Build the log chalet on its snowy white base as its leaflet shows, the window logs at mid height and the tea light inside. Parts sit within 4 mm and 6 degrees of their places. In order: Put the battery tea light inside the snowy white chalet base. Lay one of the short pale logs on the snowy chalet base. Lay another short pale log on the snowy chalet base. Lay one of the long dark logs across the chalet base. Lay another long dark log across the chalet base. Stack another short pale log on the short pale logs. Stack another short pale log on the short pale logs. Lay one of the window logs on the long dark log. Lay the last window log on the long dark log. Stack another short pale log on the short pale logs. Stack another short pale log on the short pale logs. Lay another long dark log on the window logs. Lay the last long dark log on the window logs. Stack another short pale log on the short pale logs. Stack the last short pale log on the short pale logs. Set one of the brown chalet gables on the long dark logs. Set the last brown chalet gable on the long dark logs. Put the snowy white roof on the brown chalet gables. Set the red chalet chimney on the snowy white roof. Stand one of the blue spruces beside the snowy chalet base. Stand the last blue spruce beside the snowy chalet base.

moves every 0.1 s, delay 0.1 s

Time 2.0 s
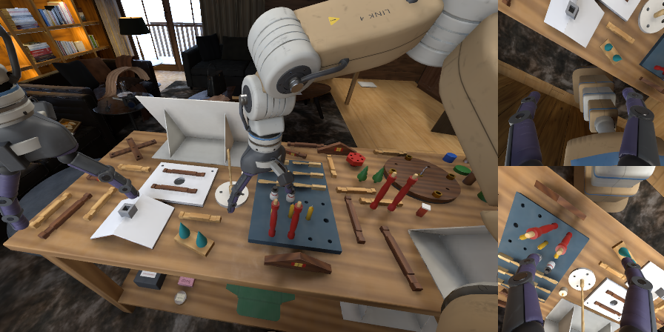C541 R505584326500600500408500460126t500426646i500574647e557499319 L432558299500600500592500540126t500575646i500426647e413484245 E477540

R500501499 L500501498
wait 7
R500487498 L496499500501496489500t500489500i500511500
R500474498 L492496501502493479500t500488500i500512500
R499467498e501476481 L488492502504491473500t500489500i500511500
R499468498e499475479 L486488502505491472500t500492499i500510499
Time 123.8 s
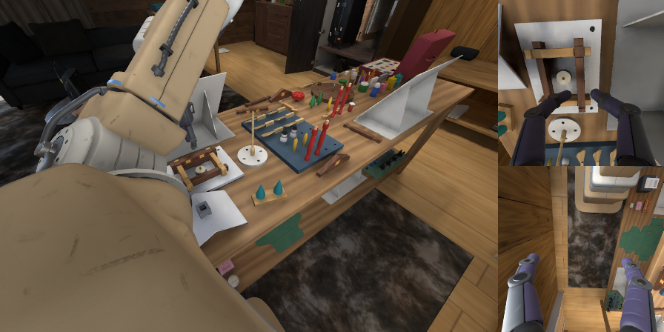C546 R594555244500600500442500582126t500426646i500574647e584481188 L448597383500600501445499583029t500523646i500478646e481503349 E555545

L500440499
L500452499
L499467498
L499483499
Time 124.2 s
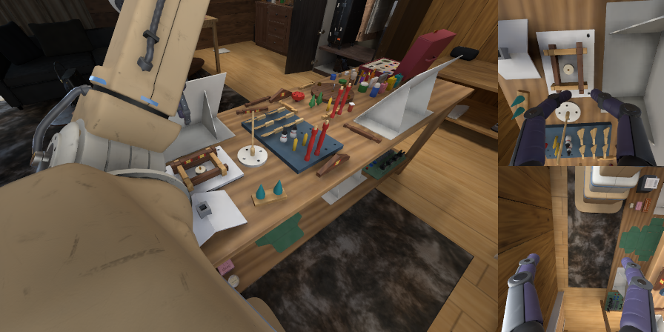C546 R594555244500600500442500582126t500426646i500574647e584481188 L448575383500600501445499583029t500523646i500478646e480490340 E555545

hold
hold
hold
hold
B501500500
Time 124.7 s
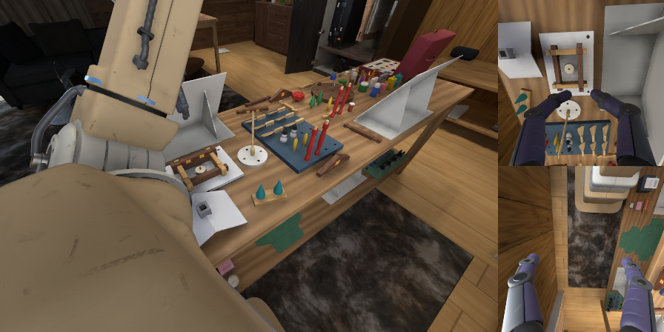C546 R594555244500600500442500582126t500426646i500574647e584481188 L448572383500600500445500583029t500523646i500478646e479488338 E555545

B504500500
B508500500
B511500500
B515500500
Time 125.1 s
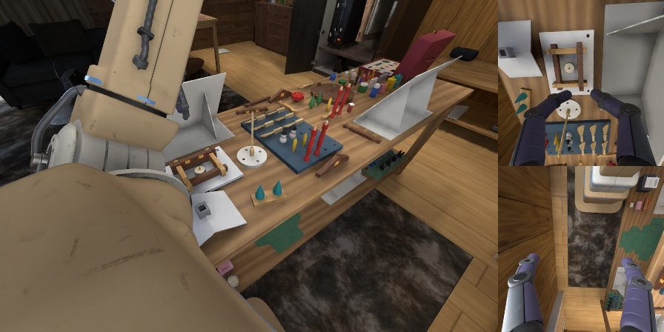C546 R595555244500600500442500582126t500426646i500574647e584481189 L448572383500600500445500583029t500523646i500478646e479488339 E555545

L500500498 B518500500
B522500500
B525500500
B528500500
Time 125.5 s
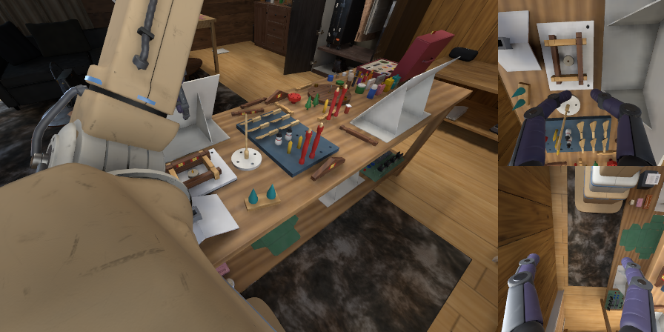C546 R595555244500600500442500582126t500426646i500574647e584481189 L448572383500600500445500583029t500523646i500478646e479488338 E555545

B531500500
B534500500
B537500500
B539500500
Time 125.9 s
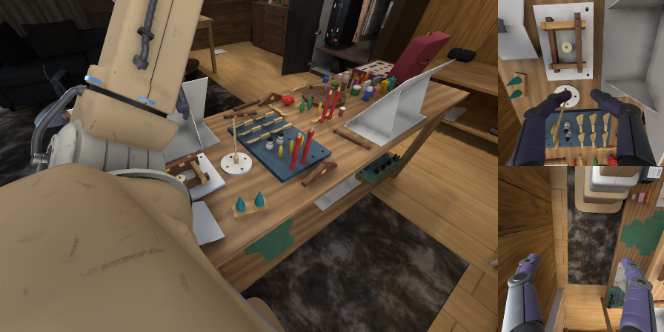C546 R595555244500600500442500582126t500426646i500574647e584481189 L448572383500600500445500583029t500523646i500478646e479488338 E555545

B542500500
B545500500
B545500500
B548500500
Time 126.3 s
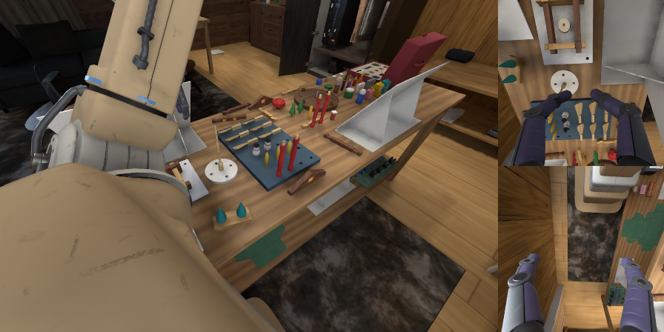C546 R594555244500600500442500582126t500426646i500574647e586481190 L448572383500600500445500583029t500523646i500478646e481488339 E555545

B550500500
B551500500
B551500500
B552500500
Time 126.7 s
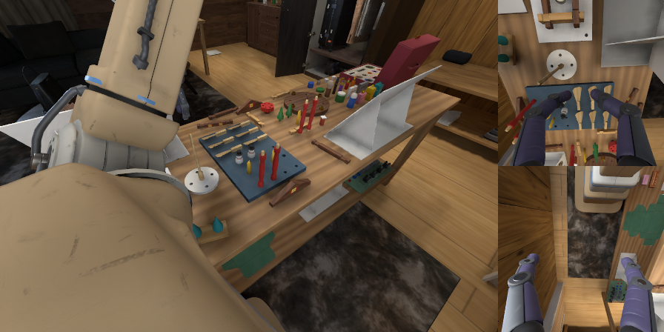C546 R594555244500600500442500582126t500426646i500574647e584481188 L448572383500600500445500583029t500523646i500478646e479488338 E555545

B552500500
B554501500
B554501500
B552500500
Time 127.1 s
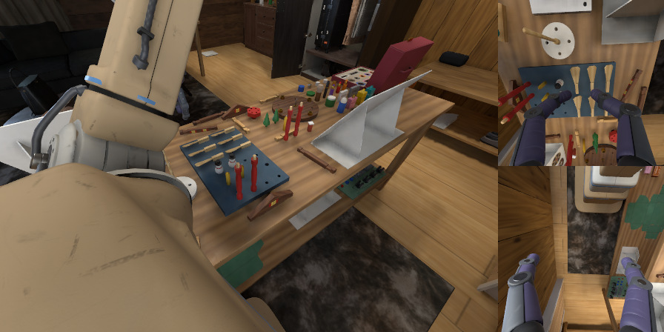C546 R594555244500600500442500582126t500426646i500574647e584481189 L448572383500600500445500583029t500523646i500478646e479488339 E555545

B552500500
B552500500
B550500500
B550500500
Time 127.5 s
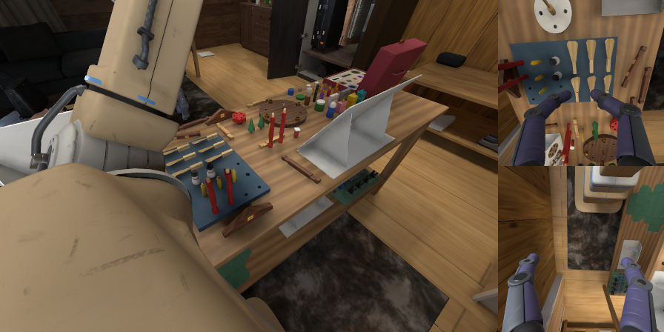C546 R594555244500600500442500582126t500426646i500574647e584481188 L448572383500600500445500583029t500523646i500478646e479488338 E555545

B548500500
B547500500
B544500500
B541500500
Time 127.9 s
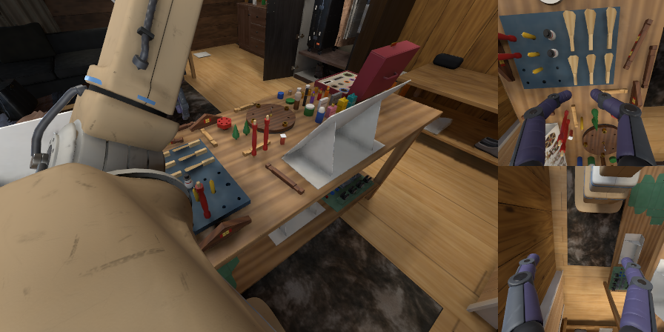C546 R594555244500600500442500582126t500426646i500574647e584481188 L448572383500600500445500583029t500523646i500478646e479488338 E555545

B540500500
B538500500
B535500500
B531500500
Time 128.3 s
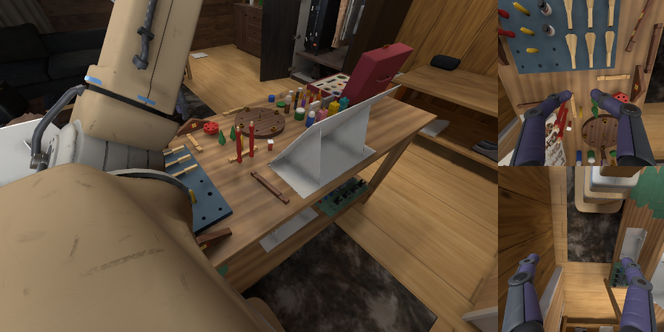C546 R594555244500600500442500582126t500426646i500574647e586481189 L448572383500600500445500583029t500523646i500478646e480488339 E555545

B529500500
B526500500
B523500500
B519500500
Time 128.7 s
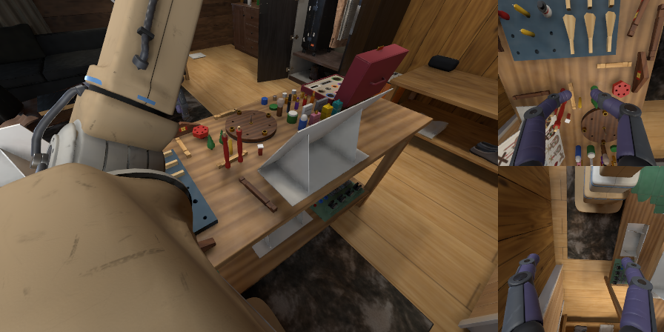C546 R594555244500600500442500582126t500426646i500574647e584481188 L447572383500600500445500583029t500523646i500478646e479488338 E555545

B516500500
B512500500
B509500501
B505500500
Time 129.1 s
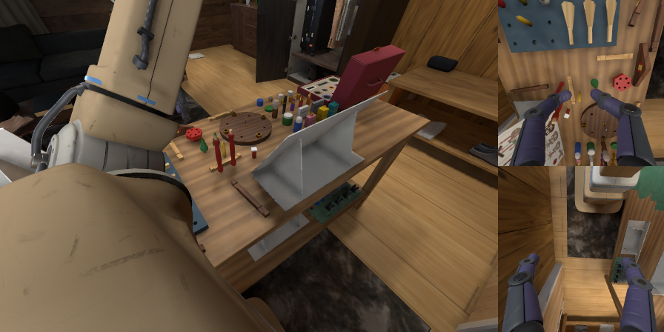C546 R594555244500600500442500582126t500426646i500574647e584481188 L447572383500600500445500583029t500523646i500478646e478488338 E555545

hold
hold
hold
L492505500500501501500
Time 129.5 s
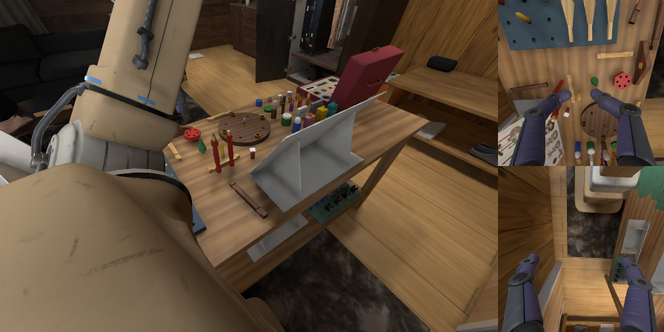C546 R594555244500600500442500582126t500426646i500574647e584481188 L447572383500600500445500583029t500523646i500478646e479488338 E555545

L482511502500502503500
L467519504500504505500
L455526506499505506500
L446531507499506507500
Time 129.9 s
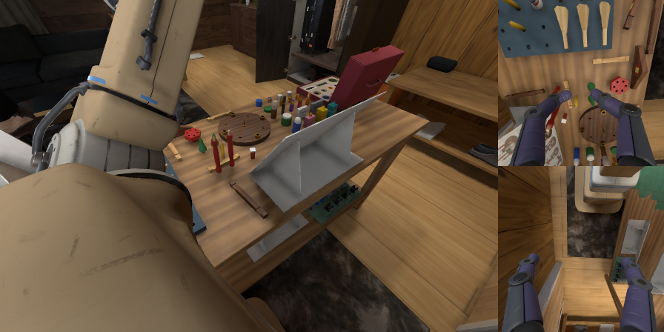C546 R594555244500600500442500582126t500426646i500574647e584481188 L440576384497600500447498585029t500523646i500478646e477491342 E555545

L442533508499506508500
L442533508500506508500
L443533508500506509500
L443532507499506509500
